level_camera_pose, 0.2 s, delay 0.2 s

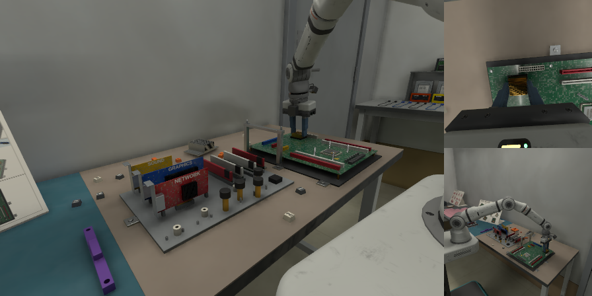R 288 227 843, 11 99 9, 63 0 -78, 37. Base. Camera 268, -1 32 95, 100 3 0
R572557461511599509563500422037 B500500500

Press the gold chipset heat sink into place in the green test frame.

R572563461510599509563500423000
